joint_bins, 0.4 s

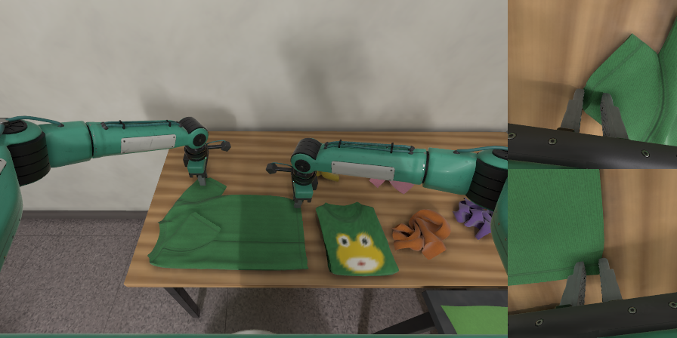R joints 72 33 -98 94 73 -74 -25, 569 -139 774, -1 -1 -100, 100 1 -1, 18. L joints 81 28 -108 76 86 -66 -40, 662 177 775, 0 1 -100, -100 0 0, 22. Torso joints 642. Base. Head 0 49. Camera 133 0 1430, 66 0 -75, 0 -100 0

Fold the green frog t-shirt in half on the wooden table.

128 129 128 130 127 128 129 23 128 128 128 128 128 128 129 25 128 128 128 128 128 128
